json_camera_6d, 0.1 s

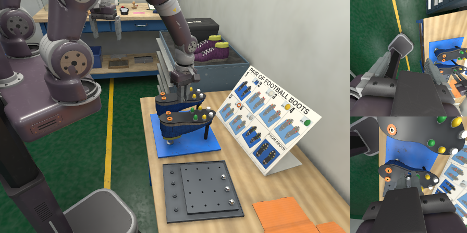R 31 -77 916, -2 79 61, 80 -35 48, 16. L -294 -352 974, -3 79 62, 99 12 -11, 94. Base. Camera 724, 3 -79 -62
{"right": {"position": [0.031, -0.077, 0.916], "rotation": [-0.595, -0.505, 0.625, 0.803, -0.350, 0.482], "gripper": 0.016}, "left": {"position": [-0.294, -0.352, 0.974], "rotation": [0.158, -0.606, 0.780, 0.987, 0.121, -0.106], "gripper": 0.094}, "base": [0.000, 0.000, 0.000]}

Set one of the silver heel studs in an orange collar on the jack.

{"right": {"position": [0.000, -0.102, 0.946], "rotation": [-0.717, -0.450, 0.533, 0.697, -0.429, 0.575], "gripper": 0.000}, "left": {"position": [-0.294, -0.352, 0.974], "rotation": [0.158, -0.606, 0.780, 0.987, 0.119, -0.107], "gripper": 0.094}, "base": [0.000, 0.000, 0.000]}
